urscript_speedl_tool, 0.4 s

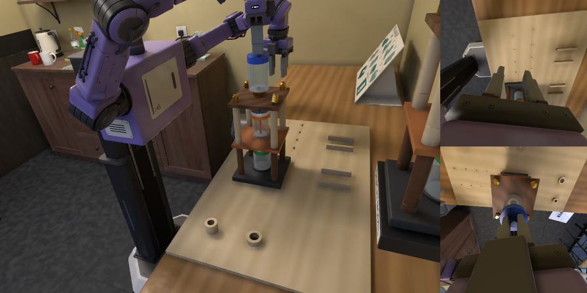R 79 205 805, 0 100 0, -13 0 -99, 17. L 174 363 1056, 0 100 0, 79 0 -61, 38. Base. Camera 627, -6 53 85, 99 10 0

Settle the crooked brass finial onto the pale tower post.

speedl(in_tool([0.000, -0.001, -0.016, 0.00, 0.00, -0.01]), a=5) # right
rq_move(121) # right
speedl(in_tool([0.000, 0.000, 0.000, 0.00, 0.00, 0.00]), a=5) # left
rq_move(152) # left
set_base([0.000, 0.000, 0.000])
